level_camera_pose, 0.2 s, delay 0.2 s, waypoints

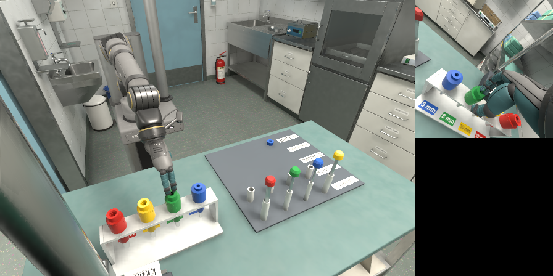R -108 414 394, 5 100 1, 29 0 -96, 34, tips 12 16 104, 18 62 105, 4 63 107. Base. Camera 595, -2 58 82, 100 3 0
R473603349505600501529500404034t500500500i500500500m500500500 B500500500

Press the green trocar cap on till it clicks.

R475599350505600502529500404054t500491500i500509500m500511498 B499500500
